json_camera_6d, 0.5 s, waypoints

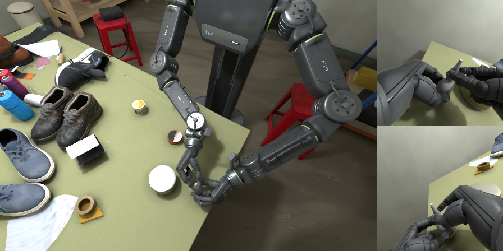R 21 185 543, 42 89 -15, -88 36 -29, 1, tips 15 30 104, 13 48 106, 6 38 54, -9 36 48, -19 35 44. L 24 215 577, -88 9 46, 21 -80 56, 18, tips 13 -22 105, 20 -52 106, 6 -53 105, -8 -36 47, -18 -35 43. Camera 624, 4 -56 -83
{"right": {"position": [0.021, 0.185, 0.543], "rotation": [0.208, -0.259, -0.943, -0.884, 0.364, -0.295], "gripper": 0.001, "thumb": [0.015, 0.030, 0.104], "index": [0.013, 0.048, 0.106], "middle": [0.006, 0.038, 0.054], "ring": [-0.009, 0.036, 0.048], "little": [-0.019, 0.035, 0.044]}, "left": {"position": [0.024, 0.215, 0.577], "rotation": [-0.422, -0.590, -0.688, 0.212, -0.802, 0.558], "gripper": 0.018, "thumb": [0.013, -0.022, 0.105], "index": [0.020, -0.052, 0.106], "middle": [0.006, -0.053, 0.105], "ring": [-0.008, -0.036, 0.047], "little": [-0.018, -0.035, 0.043]}}

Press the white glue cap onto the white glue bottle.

{"right": {"position": [0.020, 0.189, 0.549], "rotation": [0.212, -0.251, -0.944, -0.884, 0.363, -0.295], "gripper": 0.000, "thumb": [0.014, 0.048, 0.097], "index": [0.016, 0.029, 0.098], "middle": [0.006, 0.038, 0.053], "ring": [-0.009, 0.037, 0.047], "little": [-0.018, 0.035, 0.044]}, "left": {"position": [0.024, 0.215, 0.578], "rotation": [-0.422, -0.584, -0.694, 0.205, -0.807, 0.554], "gripper": 0.004, "thumb": [0.012, -0.039, 0.100], "index": [0.018, -0.042, 0.102], "middle": [0.005, -0.045, 0.102], "ring": [-0.009, -0.036, 0.047], "little": [-0.018, -0.034, 0.043]}}
